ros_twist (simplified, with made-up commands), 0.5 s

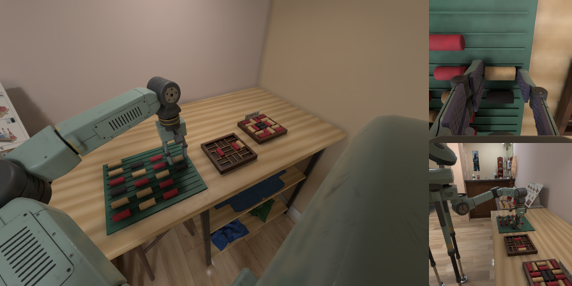R 631 -264 41, 0 0 -100, -26 -97 0, 47. Base. Camera 217 -59 474, 55 -53 -65, -70 -72 0

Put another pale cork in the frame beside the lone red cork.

twist: {linear: {x: 0.000, y: 0.000, z: 0.020}, angular: {x: 0.00, y: 0.00, z: 0.01}}
gripper: {position: 0.039}
cmd_vel: {linear: {x: 0.000, y: 0.000}, angular: {z: 0.000}}
